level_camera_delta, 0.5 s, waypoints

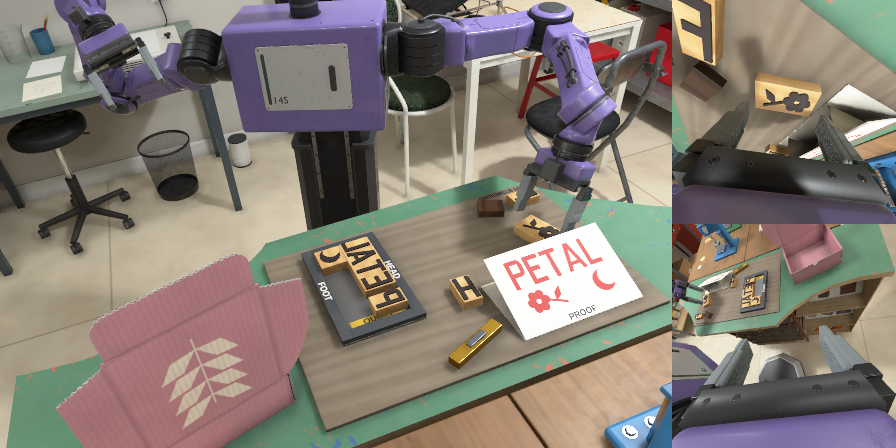R -433 418 996, 47 67 -58, -86 22 -46, 94. L 330 672 825, -30 93 -23, 60 0 -80, 94. Base. Camera 738, -6 62 78, 100 10 0

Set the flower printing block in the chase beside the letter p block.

L499520500500500500500 B500500499
